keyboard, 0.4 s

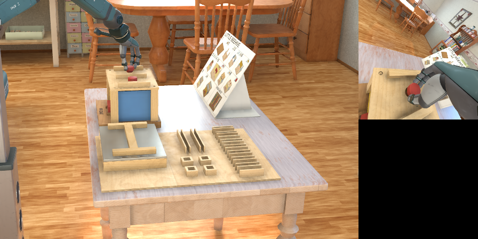R -184 608 2100, 0 100 0, 57 0 82, 28, tips 15 24 124, 24 67 125, 6 67 125. Base. Camera 804, 1 37 93, 100 -2 0

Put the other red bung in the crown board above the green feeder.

> f2 x15
